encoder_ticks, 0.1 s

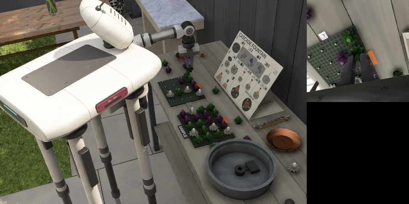R joints -61 98 84 94 81 95 98, 759 118 928, 0 -1 -100, 74 -68 1, 12. Torso joints 573. Base. Camera -524 -981 1959, 53 60 -60, 69 -72 -10
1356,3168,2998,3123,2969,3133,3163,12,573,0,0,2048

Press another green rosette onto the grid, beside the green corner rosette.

1286,3157,2998,3153,2976,3133,3228,0,573,0,0,2048
